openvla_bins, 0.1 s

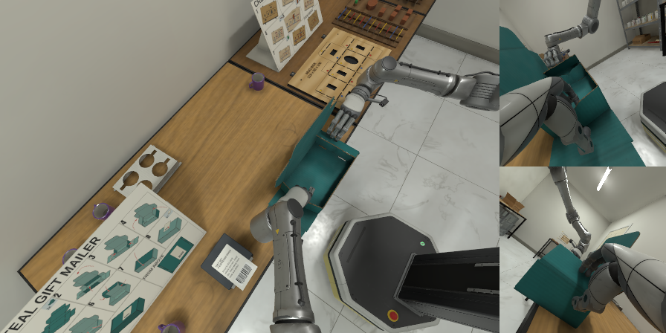R 312 -114 833, -43 77 47, -44 28 -86, 52, tips 13 17 134, 25 86 135, 6 85 135, -11 85 131. L 181 132 791, 29 29 91, -57 82 -8, 29, tips 15 -19 122, 16 -82 123, 6 -47 80, -11 -43 71. Base. Camera 1548, -4 -41 -91

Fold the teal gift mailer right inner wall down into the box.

126 132 129 136 134 126 126 128 128 128 128 128 128 128 128 128 128 128 128 128 128 128 128 128 128 71 128 128 128 128 128 128 128 128 128 128 128 128 128 128 128
